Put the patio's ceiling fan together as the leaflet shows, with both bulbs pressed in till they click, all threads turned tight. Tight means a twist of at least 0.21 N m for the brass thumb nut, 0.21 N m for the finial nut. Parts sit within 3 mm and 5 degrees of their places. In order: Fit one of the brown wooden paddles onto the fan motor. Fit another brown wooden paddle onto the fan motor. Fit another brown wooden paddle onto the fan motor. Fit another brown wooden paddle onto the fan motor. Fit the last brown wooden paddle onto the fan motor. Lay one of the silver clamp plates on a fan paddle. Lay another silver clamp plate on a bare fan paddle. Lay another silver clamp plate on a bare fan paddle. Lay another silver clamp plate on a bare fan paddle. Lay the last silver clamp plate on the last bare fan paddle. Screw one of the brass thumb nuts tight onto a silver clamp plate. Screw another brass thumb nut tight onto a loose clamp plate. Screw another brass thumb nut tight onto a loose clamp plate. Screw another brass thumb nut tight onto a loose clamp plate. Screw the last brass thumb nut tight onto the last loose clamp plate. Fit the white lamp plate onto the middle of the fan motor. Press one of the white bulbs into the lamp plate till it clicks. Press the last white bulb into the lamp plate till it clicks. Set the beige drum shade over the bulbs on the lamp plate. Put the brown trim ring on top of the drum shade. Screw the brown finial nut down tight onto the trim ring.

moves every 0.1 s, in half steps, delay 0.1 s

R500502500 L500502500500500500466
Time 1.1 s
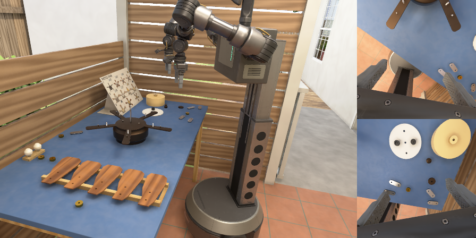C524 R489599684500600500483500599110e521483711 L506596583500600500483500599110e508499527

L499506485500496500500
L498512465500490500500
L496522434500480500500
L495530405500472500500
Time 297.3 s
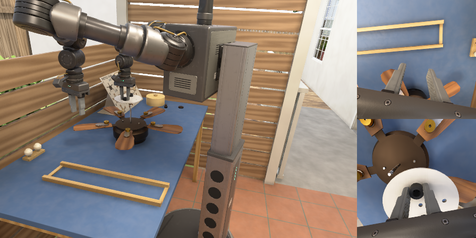C524 R431619574500600500403500525025e471527613 L402601475500600500416500555042e406508419

R529504412e474486443
R523506431
R516510454
R507514478
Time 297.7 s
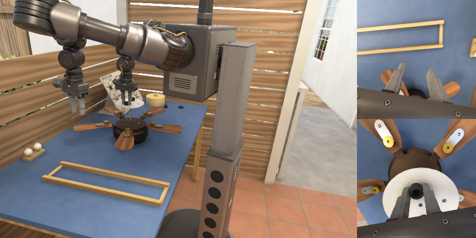C524 R436620557500600500403500525025e466525604 L402601474500600500416500555042e406509419

R504518492
R502518499
R500516500
R500512500
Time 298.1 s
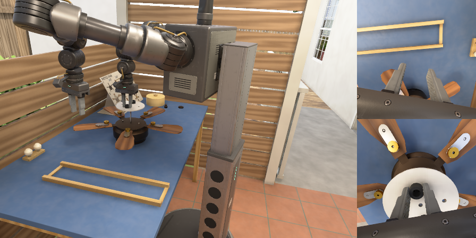C524 R438623555500600500403500525025e465527602 L402601475500600500416500555042e406508419

hold
hold
hold
R501520502
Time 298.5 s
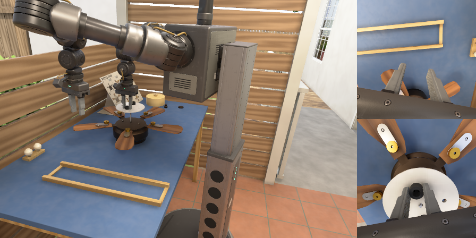C524 R437624555500600500403500525025e465529602 L402601475500600500416500555042e406508419

R501542502
R502564499
R500570500
R500572500
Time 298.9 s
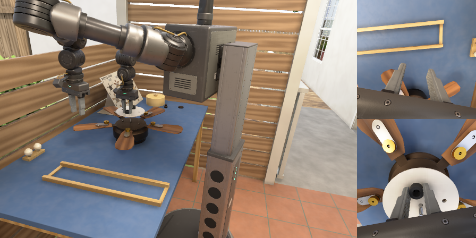C524 R437632555500600500403500525025e465533601 L402601474500600500416500555042e406509419

R500568500
R502556499e497534486
R502542499
R500532500
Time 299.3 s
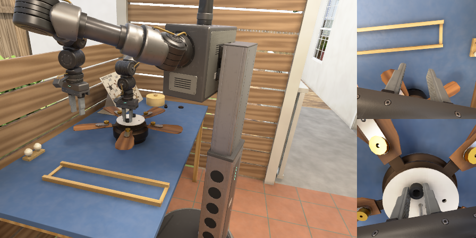C524 R438645555500600500403500525025e464543599 L402601475500600500416500555042e406508419

R500528500
R501518502
hold
hold
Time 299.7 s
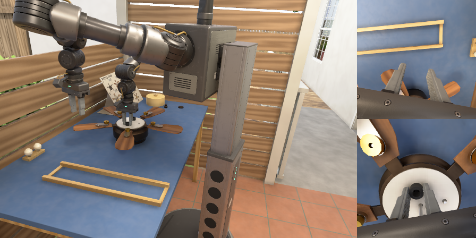C524 R437649555500600500403500525025e464546598 L402601475500600500416500555042e405508419

R500504500500500500515 L493514479500494500514
R500500500 L485526456500486500500
R500482500 L474544424500476500500
R500456500 L465554404500470500500
R499428498 L460562389500466500500
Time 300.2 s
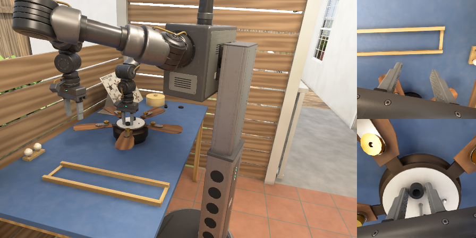C524 R438648555500600500403500525040e465546598 L400605468500600500412500548056e407512412

R502408499 L458564385500464500500
R503390503e505414515 L460566383500464500500
R508382512e510406524 L458566383498464501500
R523392536e524412545 L458566385498464501500e543554441
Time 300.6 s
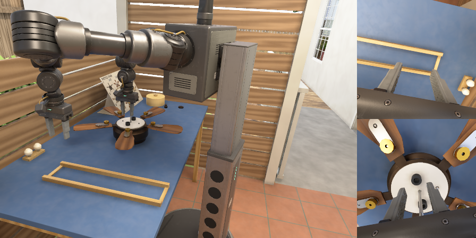C524 R438631555499600500403499525040e465534601 L392617446501600500404500526056e415523396

R541412564e541426570 L458566383499462503500
R559446592 L460568383499462503500
R568466606 L457564386499464503500
R573480613 L457564386500464500500
